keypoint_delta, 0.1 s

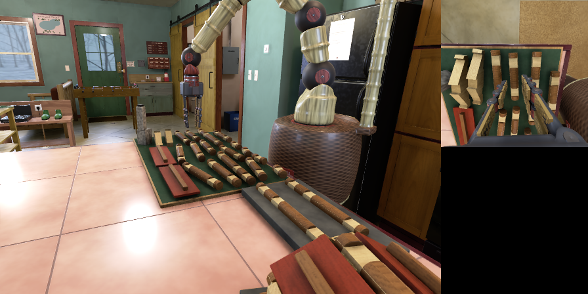R -123 248 1150, 0 100 -1, 90 0 45, 35. Camera 331, 0 30 95, 100 -1 0

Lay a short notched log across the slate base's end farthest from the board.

R501504499500499501500499501
